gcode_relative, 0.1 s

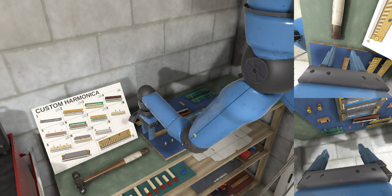R 483 -223 237, 83 0 -56, 0 100 0, 94. L 579 207 73, 0 0 -100, 100 0 0, 47. Base. Camera -127 618 757, 74 -43 -51, -53 -85 -5

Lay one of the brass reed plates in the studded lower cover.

T2 G91 G1 X-0.1 Y-0.4 Z-0.2
M100 (base) 13.1 -9.0 -0.1
